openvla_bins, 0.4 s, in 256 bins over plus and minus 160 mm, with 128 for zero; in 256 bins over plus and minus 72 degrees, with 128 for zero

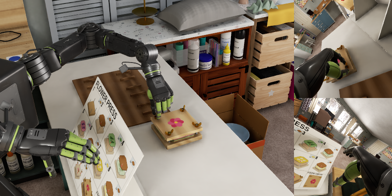R -172 153 891, 45 73 51, 89 -42 -19, 96, tips 15 -12 123, 21 106 124, 4 107 125, -13 107 122, -28 105 102. L 38 57 1390, 4 84 54, -43 -47 77, 7, tips 19 -31 125, 21 -62 126, 7 -44 74, -10 -40 66, -21 -39 59. Base. Camera 870, -4 -84 -54

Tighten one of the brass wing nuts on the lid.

128 128 128 128 128 128 255 128 128 128 128 128 128 128 128 128 128 128 128 128 128 128 128 128 128 128 134 131 0 124 124 126 128 131 127 128 128 128 128 128 128 128 128 128 128 128 128
